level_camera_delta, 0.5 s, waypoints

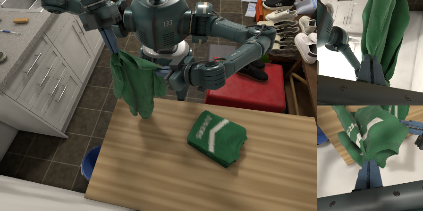R -176 417 446, 21 89 -41, 93 -31 -20, 3. L -35 505 417, -72 47 51, -58 -1 -82, 3. Base. Camera 1738, -7 87 48, 100 8 0

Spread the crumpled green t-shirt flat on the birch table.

R489507502502503472497 L519460495496477491499 B500500500
